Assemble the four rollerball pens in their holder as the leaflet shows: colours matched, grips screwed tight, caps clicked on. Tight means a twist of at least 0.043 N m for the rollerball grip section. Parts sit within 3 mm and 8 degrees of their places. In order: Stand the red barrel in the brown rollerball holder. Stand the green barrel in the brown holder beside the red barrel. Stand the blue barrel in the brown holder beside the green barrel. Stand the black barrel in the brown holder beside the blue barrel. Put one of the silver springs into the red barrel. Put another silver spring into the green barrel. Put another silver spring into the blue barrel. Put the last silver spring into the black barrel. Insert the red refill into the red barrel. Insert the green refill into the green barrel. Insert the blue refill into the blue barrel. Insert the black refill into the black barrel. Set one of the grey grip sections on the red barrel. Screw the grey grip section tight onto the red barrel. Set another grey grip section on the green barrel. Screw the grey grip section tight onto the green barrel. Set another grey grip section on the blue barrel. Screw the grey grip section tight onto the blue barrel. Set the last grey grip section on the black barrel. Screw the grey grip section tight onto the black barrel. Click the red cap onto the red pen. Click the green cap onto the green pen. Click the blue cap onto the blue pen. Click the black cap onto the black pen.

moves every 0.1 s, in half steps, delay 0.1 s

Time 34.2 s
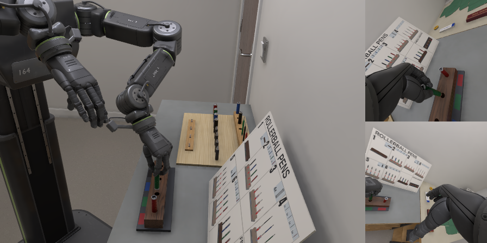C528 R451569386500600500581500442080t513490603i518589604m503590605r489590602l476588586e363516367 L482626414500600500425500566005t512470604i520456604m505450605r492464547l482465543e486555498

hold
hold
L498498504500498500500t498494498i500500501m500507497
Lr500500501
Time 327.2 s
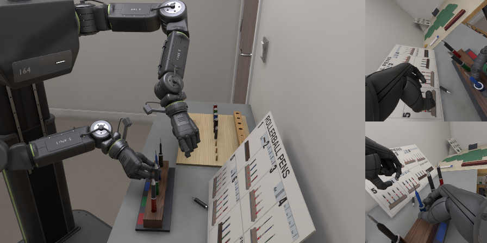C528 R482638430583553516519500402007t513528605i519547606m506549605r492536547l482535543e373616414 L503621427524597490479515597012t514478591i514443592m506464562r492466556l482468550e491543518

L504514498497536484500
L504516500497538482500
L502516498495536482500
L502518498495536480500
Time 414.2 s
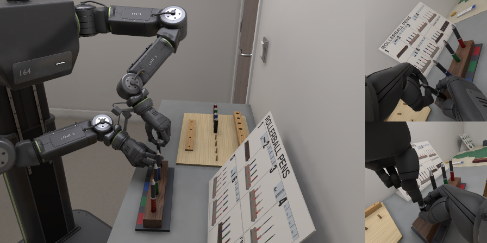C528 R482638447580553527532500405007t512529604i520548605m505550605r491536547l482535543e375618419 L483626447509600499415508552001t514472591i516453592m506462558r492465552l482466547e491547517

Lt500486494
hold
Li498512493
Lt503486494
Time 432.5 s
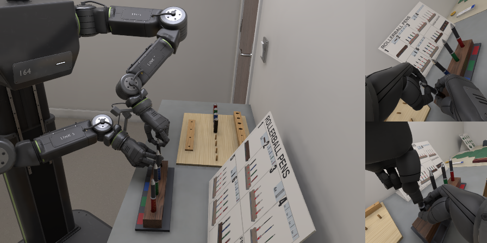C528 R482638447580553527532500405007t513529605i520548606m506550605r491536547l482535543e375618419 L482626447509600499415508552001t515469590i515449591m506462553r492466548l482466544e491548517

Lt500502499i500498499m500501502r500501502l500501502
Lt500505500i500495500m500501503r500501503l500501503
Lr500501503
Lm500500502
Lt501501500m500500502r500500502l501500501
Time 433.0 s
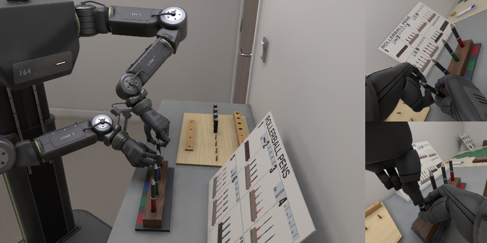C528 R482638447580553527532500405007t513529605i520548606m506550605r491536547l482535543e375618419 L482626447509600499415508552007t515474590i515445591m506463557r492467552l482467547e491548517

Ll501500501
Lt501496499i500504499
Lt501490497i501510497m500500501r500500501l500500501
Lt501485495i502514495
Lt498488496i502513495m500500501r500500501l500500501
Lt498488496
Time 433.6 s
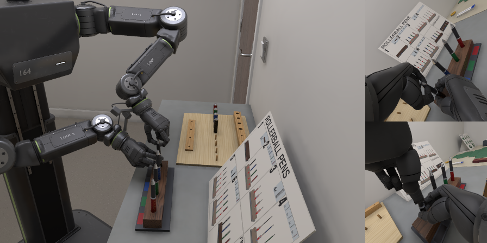C528 R482638447580553527532500405007t513529605i520548606m506550605r491536547l482535543e375618419 L482626447509600499415508552000t515469589i515449591m506463558r492467553l482467548e491547517

Lt499488495
Lt500488494i503512493m500500501
Lt500487493
Li502513493
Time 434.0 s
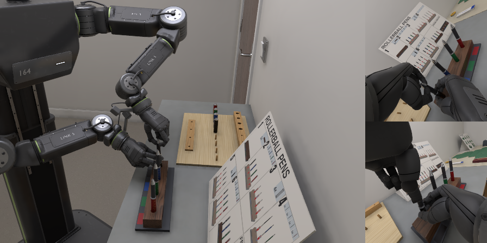C528 R482638447580553527532500405007t513529605i520548606m506550605r491536547l482535543e375618419 L482626447509600499415508552000t513468590i519450592m506463559r492467554l482467548e491547517

Lt502487494
Lt504487494i495511494
Lr500500501l500500501
Lt498499500i500501500
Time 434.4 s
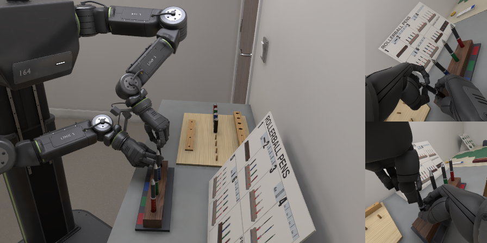C528 R482638447580553527532500405007t513529605i520548606m506550605r491536547l482535543e375618419 L482626447509600499415508552000t508466590i522452591m506463559r492467554l482467548e491547517

Lt496501500i503499500
Lt495502500i503497500
Lt498504500i503496500
Lt503505500i498495500
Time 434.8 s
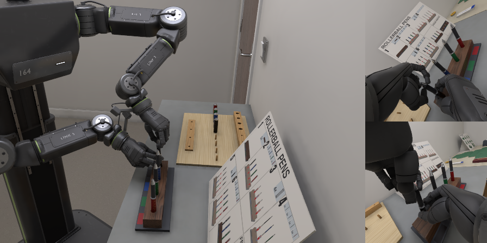C528 R482638447580553527532500405007t513529605i520548606m506550605r491536547l482535543e375618419 L482626447509600499415508552000t504468590i524450591m506463559r492467555l482467549e491548517

Lt509506500i493495500
Lt510504500i490496500
Lt508501499i493500499
Lt504494498i497506498
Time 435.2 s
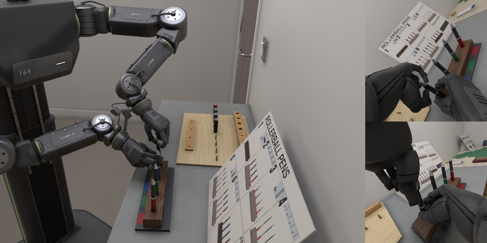C528 R482638447580553527532500405007t513529605i520548606m506550605r491536547l482535543e375618419 L482626447509600499415508552006t513473590i517445592m506463559r492467555l482467549e491548517

Lt502487496i501512496
Lt501485495i502514495
Lt499489496
Lt499489495i502512494
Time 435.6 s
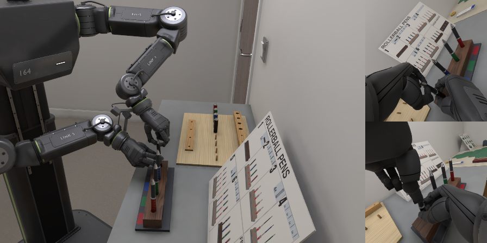C528 R482638447580553527532500405007t513529605i520548606m506550605r491536547l482535543e375618419 L482626447509600499415508552000t515469590i515449591m506463559r492467555l482467549e491547517

Lt499488494
Li503513493
Lt500487493
Li503513494
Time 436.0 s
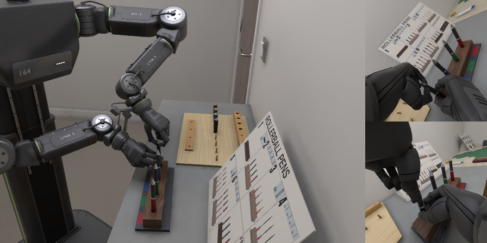C528 R482638447580553527532500405007t513529605i520548606m506550605r491536547l482535543e375618419 L482626447509600499415508552000t513468590i515449592m506463559r492467555l482467549e491547517

Lt501486494
hold
Li495512493
Lt497500500i500499500
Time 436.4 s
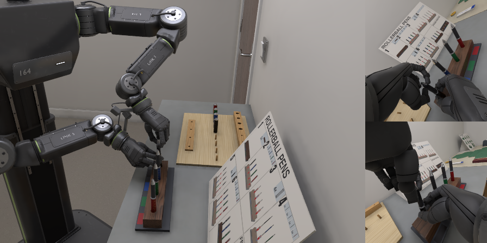C528 R482638447580553527532500405007t513529605i520548606m506550605r491536547l482535543e375618419 L482626447509600499415508552000t508466590i523453591m506463559r492467555l482467549e491547517

Rt500518494m498491496 Lt496503500i502496500
hold
Lt501505500i500494500
Lt506506500i494495500
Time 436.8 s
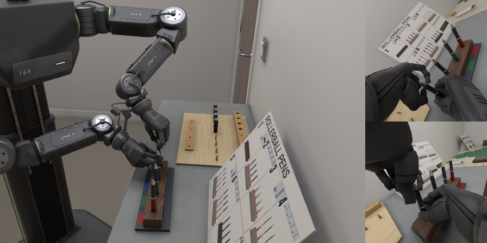C528 R482638447580553527532500405007t513529605i520548606m504549605r491536547l482535543e375618419 L482626447509600499415508552000t504468590i525450591m506463559r492467555l482467549e491548517

Rt501518493i499491496m501493496 Lt510505500i490495500
Lt509503500i491498500
Lt506497499i496504499
Lt503490496i500511496
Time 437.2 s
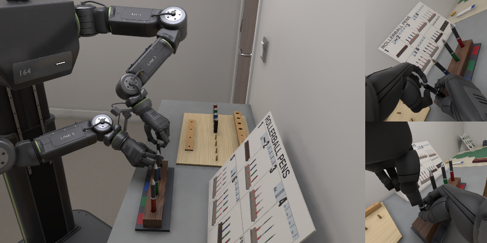C528 R482638447580553527532500405007t513529605i522548605m505550605r491536547l482535543e375618419 L482626447509600499415508552006t514473590i515445591m506463559r492467555l482467549e491548517

Ri497492497m499492497 Lt502485495i503514495
Lt499488496i503512495
hold
Lt499488494
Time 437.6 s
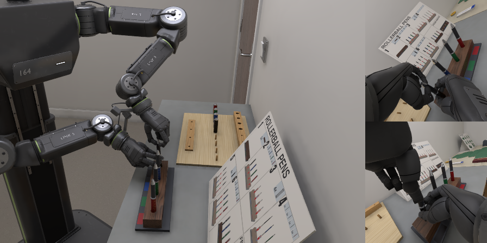C528 R482638447580553527532500405007t513529605i521549605m504550605r491536547l482535543e375618419 L482626447509600499415508552000t514468590i519450592m506463559r492467555l482467549e491547517

Li497511494
Lt502488494
Lt503488494i497512493
Lt503487494
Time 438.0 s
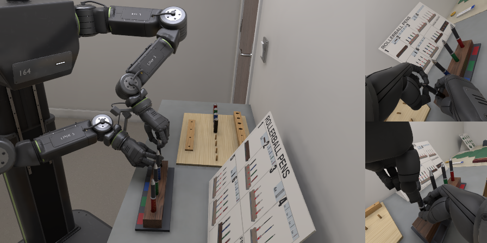C528 R482638447580553527532500405007t513529605i521549606m504550605r491536547l482535543e375618419 L482626447509600499415508552000t511467590i518450592m506463559r492467555l482467549e491547517

Li500513493
hold
Lt496498499i507504498
Lt493500499i509501498
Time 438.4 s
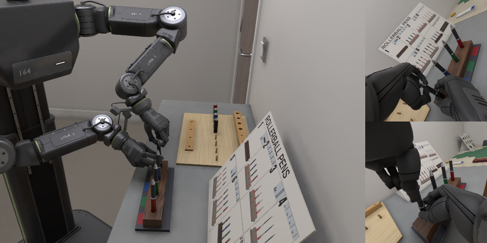C528 R482638447580553527532500405007t513529605i521549606m504550605r491536547l482535543e375618419 L482626447509600499415508552000t511468591i516449593m506463558r492467555l482467549e491547517

Lt493501499
Lt497503500i502497500
Lt504505500i497495500
Rt500517493i498490496 Lt509505500i492495500
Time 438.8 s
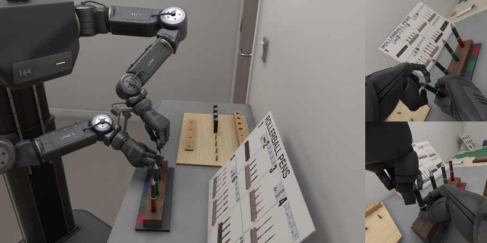C528 R482638447580553527532500405007t513529605i521549605m504550605r491536547l482535543e375618419 L482626447509600499415508552000t504469590i524449591m506463559r492467555l482467549e491548517

Lt510504500i491496500
Lt507500499i494501499
Lt504492497i498508497
Lt502486495i501513495
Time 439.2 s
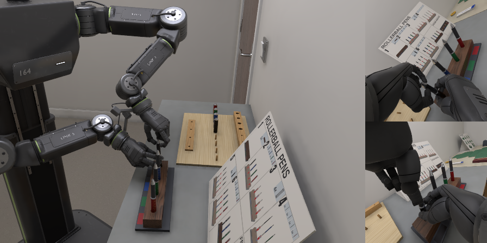C528 R482638447580553527532500405007t512529605i521548605m504550605r491536547l482535543e375618419 L482626447509600499415508552005t515472590i515446591m506463559r492467555l482467549e491548517

Lt499487495i502513495
Li502512495
Lt499488495
Rm501493498
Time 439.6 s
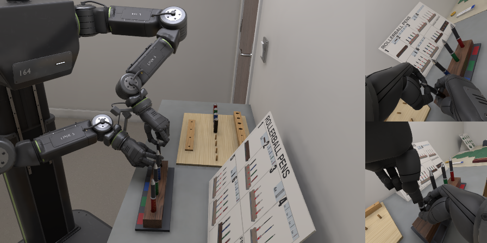C528 R482638447580553527532500405007t512529604i521548605m504550605r491536547l482535543e375618419 L482626447509600499415508552000t514469590i515449591m506463559r492467555l482467549e491547517

Lt500487494i503513494
hold
Rm499492497 Lt501486494
Li496512493
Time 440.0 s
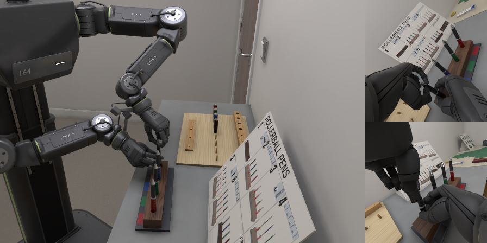C528 R482638447580553527532500405007t512529604i521548605m506550606r491536547l482535543e375618419 L482626447509600499415508552000t510467590i522452591m506463559r492467555l482467549e491547517

Lt504487494
Lt499500500i499500500
Lt498502500i503499500
Lt496503500i504497499
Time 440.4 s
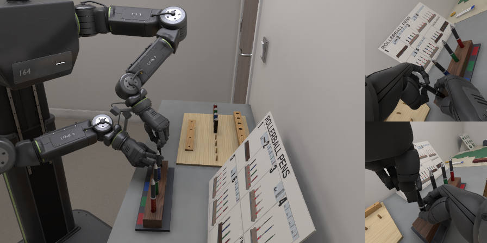C528 R482638447580553527532500405007t512529604i521548605m504550606r491536547l482535543e375618419 L482626447509600499415508552000t507466590i521452592m506463559r492467555l482467549e491547517

Lt498504500
Lt502505500i498495500
Lt507505500i493495500
Lt510504500i490496500
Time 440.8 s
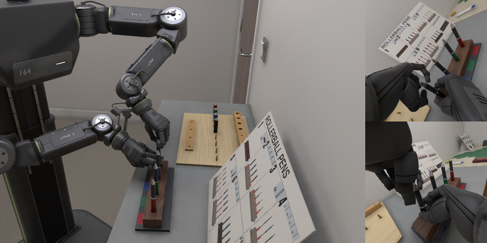C528 R482638447580553527532500405007t512529604i521548605m504550606r491536547l482535543e375618419 L482626447509600499415508552002t506470590i523448591m506463559r492467555l482467549e491548517

Lt508501500i493499500
Lt505495498i497505498
Lt502488496i501512496
Lt501486494i502514495
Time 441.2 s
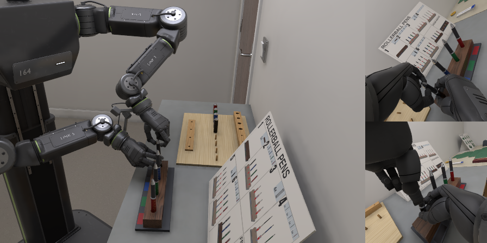C528 R482638447580553527532500405007t512529604i521548605m504550606r491536547l482535543e375618419 L482626447509600499415508552002t515470590i515448591m506463559r492467555l482467549e491548517

Lt499489495i502512495
Rt502517494i497490496m500492496 Lt499489495
hold
hold
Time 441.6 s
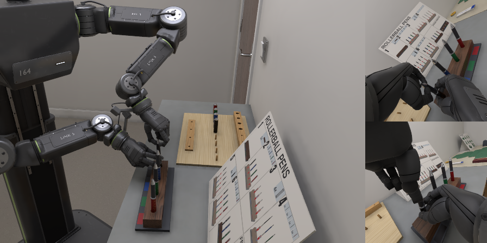C528 R482638447580553527532500405007t512529604i521548605m504550606r491536547l482535543e375618419 L482626447509600499415508552000t514469590i515449591m506463559r492467555l482467549e491547517

hold
hold
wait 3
Lt503491495i502509495
Lt502498498i501502498
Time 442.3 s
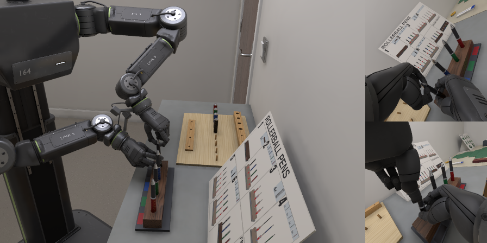C528 R482638447580553527532500405007t513529605i521548605m504549605r491536547l482535543e375618419 L482626447509600499415508552000t513468590i515449591m506463559r492467555l482467549e491547517

Lt501505500i500496500
hold
hold
Li500498500
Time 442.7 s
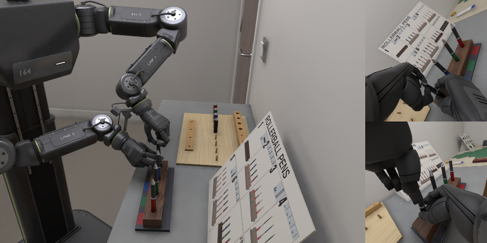C528 R482638447580553527532500405007t513529605i521548605m504549605r491536547l482535543e375618418 L482626447509600499415508552005t514472590i515446591m506463559r492467555l482467549e491548517

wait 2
Lt500501500i500501500m500500501
Lt500502500i499501500m499500503r499499501l500500501
hold
L496500500502492502500t500502500
L496500500504466504500m500500501e496492456
L496502498506438506500e488464415
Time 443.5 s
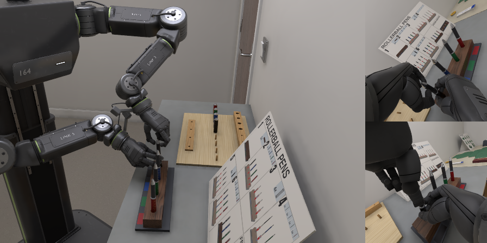C528 R482638447580553527532500405007t513529605i521548605m504550605r491536547l482535543e375618419 L482627447508600500414507550008t514476590i515445591m505464562r491466555l482467550e491547515

L496500498504422502500e474436379
L498498498500424498500t500499500e464428378
L498496500500448496500t501496499i501503499m500500499r500500499l500500499
Lt501493498i501507498m500500497r500500497l500500498
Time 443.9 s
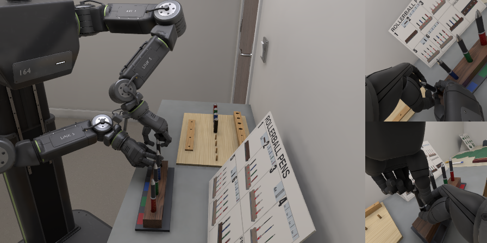C528 R482638447580553528532500405007t513529605i521548605m504549605r491536547l482535543e375618419 L482627447505600504401505509008t514476590i515445591m505464562r491466555l482467550e486537497

L498496500t500501500i500500501m500500499r501500500l501500500
Lt500498501i500501501m500500501r500500501l500500501
Li500498501
Li500499500
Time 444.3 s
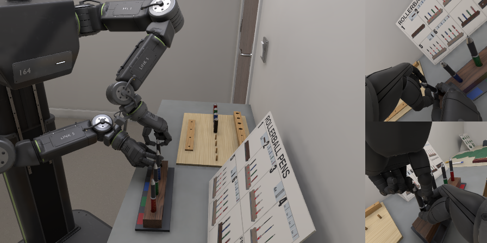C528 R482638447580553527532500405007t513529605i521548605m504549605r491536547l482535543e374618419 L482627447506600505400505503003t515471590i515447592m505464562r491466555l482467550e485537496

Lt500497500
Lt500496500
hold
Lt500500499i500502499
Lt501494495i501509496m500500499r500500498l501500498
Lt501489492i502513493m500500497
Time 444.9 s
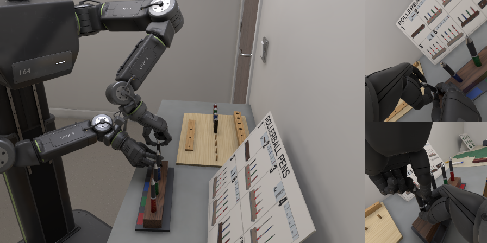C528 R482638447580553527532500405007t513529605i521548605m504549605r491536547l482535543e375618419 L482627447506600505400505503001t515469590i515448591m505464562r491466555l482467550e485537496

Lt501489494r500500497
Lt501488494m500500497l501500498
Lm500500497r500500498
L498498500i502511494r500500498l501500498
Lm500500497r500500498l500500498
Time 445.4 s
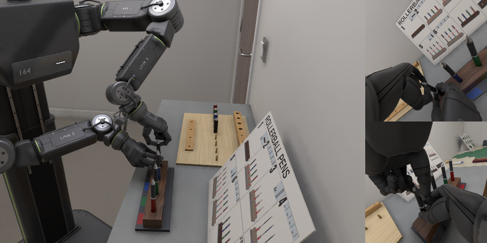C528 R482638447580553527532500405007t513529605i521548605m504549605r491536547l482535543e375618419 L482627447506600505400505503000t515468590i515449591m505464556r492466551l482467546e485537496

hold
Lt502489494m500500498r500500498l500500498
Rt500518494i497489496m501493497
Lm500499498r500499498l500499498
L498500502
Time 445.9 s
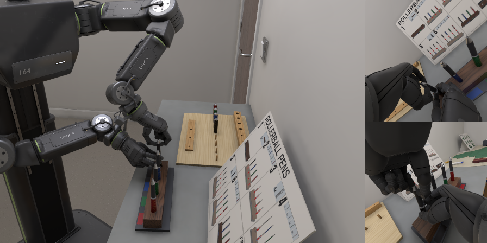C528 R482638447580553527532500405007t512529605i520548606m505550605r491536547l482535543e375618419 L482627447506600505400505503000t515469590i515449591m505463554r492466549l482466544e485537496

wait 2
L498500500t502487493i503513493r500499499l500499499
Lt502486492i503514492
Lt502484490i503516490
Lr500499499
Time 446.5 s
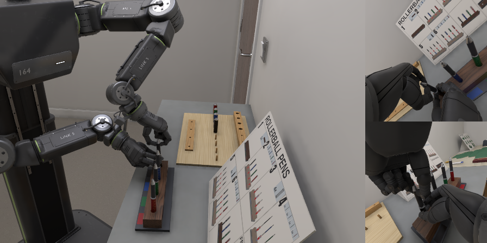C528 R482638447580553527532500405007t512529605i520548606m506550605r491536547l482535543e375618419 L482627447506600505400505503000t515469590i515449591m505463553r492465548l482465543e486537496

L498500500500514500500e496484496
L498500500500532502500
L498500500502548502500e501472516
L498500500502556502500
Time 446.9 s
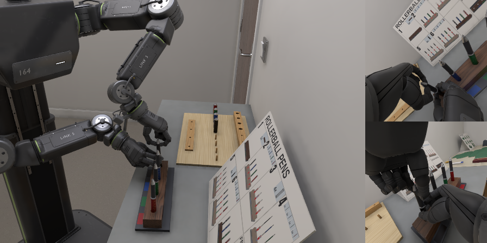C528 R482638447580553527532500405007t512529605i520548606m506550605r491536547l482535543e375618419 L482627447506600504402505518000t515468590i516449591m505463553r492464547l482465543e485534497

Rt502518493 L498500500502558502500e510490540
L498500500502558504500e517510559
L498500500504556504500e522524573
L498500500502556504500e520532579
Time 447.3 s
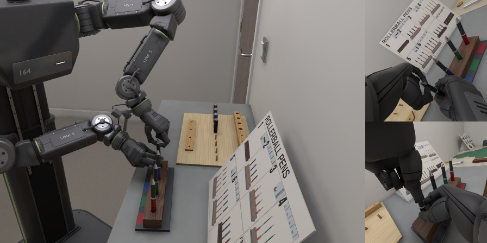C528 R482638447580553527532500405007t512529605i520548606m506550605r491536547l482535543e375618419 L482627447506600504416502555000t515468590i517449591m505463553r492464547l482465543e488533506

L498500500502556502500e516536577
L498500500502556502500e512536575
L498500500502558502500e508532572
L498500500502558504500e506524568
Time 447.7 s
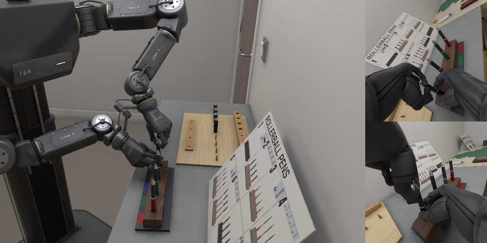C528 R482638447580553527532500405007t512529605i520548606m506550605r491536547l482535543e375618418 L482627447506600504436501577000t515468590i517449591m505463553r492464547l482465543e491539519

L498500498502558504500e501524554
L498500498502556504500e501516548
L496500498500542502500
hold
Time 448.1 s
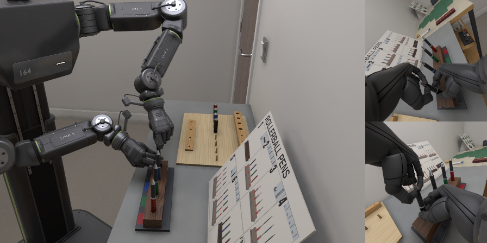C528 R482638447580553527532500405007t513529605i520548606m506550605r491536547l482535543e374618418 L483627447505600504465499594000t515468590i516449591m505463553r492464547l482465543e491541528

L496500500500508500500
hold
hold
Lt503486492i502515491e500510504
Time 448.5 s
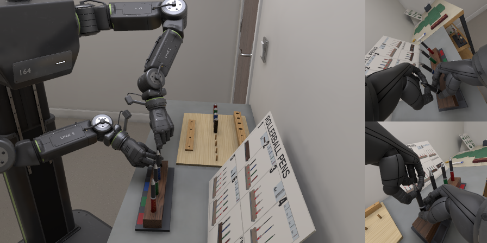C528 R482638447580553527532500405007t513529605i520548606m506550605r491536547l482535543e374618419 L483627447505600503469499595000t515468590i516449591m505463553r492464547l482465543e491541528

L494498500t501493497i500507497
L494496500t500501500i501500500e501512510
L496496498500494500500i501500500e501516510
L498498498500466500500t500501500i500499500e502530500
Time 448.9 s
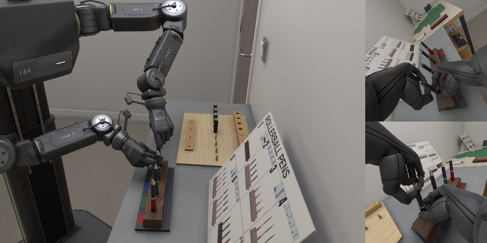C528 R482638447580553527532500405007t513529605i520548606m506550605r491536547l482535543e374617419 L482626447505600503468499595001t515470590i516448592m505463553r492464547l482465543e491543530

L498502500498434498500t500502500i500498500
L498502500496410498500t500503500i500497500e502544468
L496502500496402496500t500503500i500497500
L496500500496400494500t500504500i500499500m500500501r500501501l500500501e500520422
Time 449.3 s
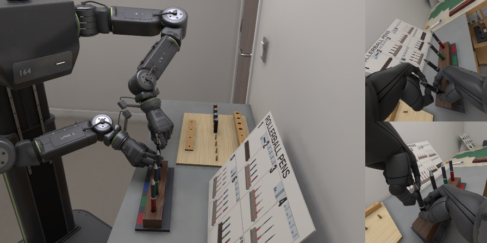C528 R482638447580553527532500405007t513529605i520548606m506550605r491536547l482535543e374618419 L482627447503600504429500571005t515472590i516446592m505463553r492464547l482465543e491551526

L494500498496400494500i499500500m500501505e496478390
L494498498496400494500m500500505r500502505l500502504e482424355
L496496498498404494500t500502500i499500500m500500505r500501504l500501503e468398345
L500492500500432494500m500500505l501502505e468416388
